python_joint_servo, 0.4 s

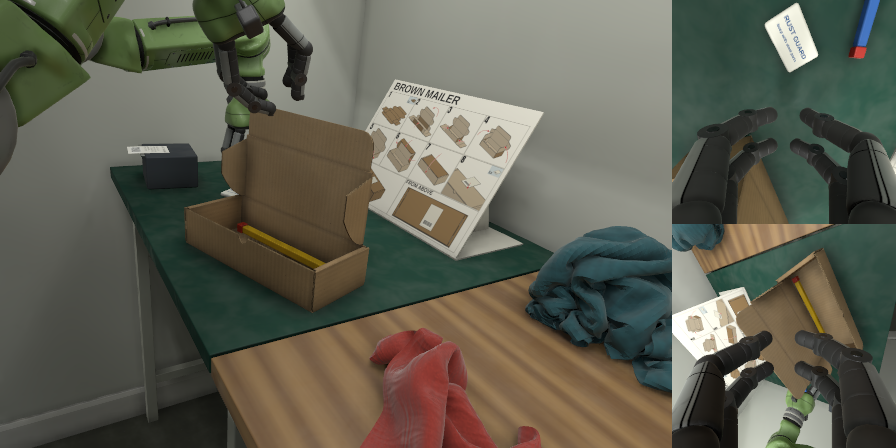R joints -14 -44 78 103 125 129 -7, 461 -141 290, 57 0 -82, -71 50 -50, 22, tips 19 -19 147, 18 19 147, -18 19 146, -18 -20 146. L joints -7 33 25 40 38 -114 -150, 656 121 89, 7 -2 -100, 96 -27 7, 22, tips 18 23 145, 18 -15 144, -18 -14 144, -18 15 144. Torso joints 751. Base. Camera 31 -588 371, 73 57 -38, 64 -76 9
right.servo_j([-0.238, -0.764, 1.358, 1.805, 2.190, 2.255, -0.124])
right.gripper.move(0.022)
right.move_thumb(0.019, -0.019, 0.147)
right.move_index(0.018, 0.019, 0.147)
right.move_middle(-0.018, 0.019, 0.146)
right.move_ring(-0.018, -0.020, 0.146)
left.servo_j([-0.127, 0.581, 0.429, 0.691, 0.670, -1.995, -2.625])
left.gripper.move(0.022)
left.move_thumb(0.018, 0.023, 0.145)
left.move_index(0.018, -0.015, 0.144)
left.move_middle(-0.018, -0.014, 0.144)
left.move_ring(-0.018, 0.015, 0.144)
torso.move(0.751)
base.move(0.000, 0.000, 0.000)

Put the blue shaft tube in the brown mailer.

right.servo_j([-0.239, -0.764, 1.359, 1.804, 2.189, 2.255, -0.123])
right.gripper.move(0.021)
right.move_thumb(0.019, -0.018, 0.146)
right.move_index(0.018, 0.019, 0.146)
right.move_ring(-0.018, -0.020, 0.147)
left.servo_j([-0.126, 0.583, 0.427, 0.689, 0.670, -1.993, -2.627])
left.gripper.move(0.029)
left.move_thumb(0.018, 0.023, 0.146)
left.move_index(0.018, -0.023, 0.146)
left.move_middle(-0.018, -0.023, 0.146)
left.move_ring(-0.018, 0.023, 0.146)
base.move(0.001, 0.001, 0.000)
